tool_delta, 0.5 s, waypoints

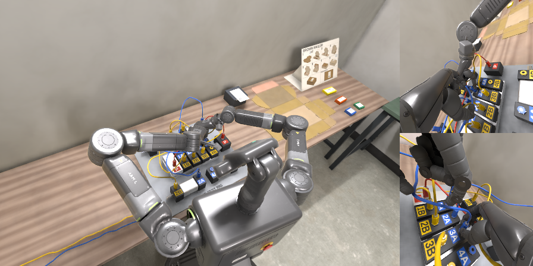R 83 965 767, -15 96 -25, -95 -6 32, 7, tips 17 37 123, 24 58 126, 6 59 125, -10 43 56, -22 42 51. L 83 872 680, 4 98 18, -23 19 -95, 33, tips 15 -14 119, 15 -80 120, 6 -44 72, -10 -41 64, -21 -39 58. Base. Camera 1863, 7 76 64, 100 -10 0

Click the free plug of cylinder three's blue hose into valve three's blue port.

R496496514501500500493t501520492i497488496m500490496r500499500l500500500 L500500500500500500511t499507501i500493501m500500503r500500502l500500501 B500500500
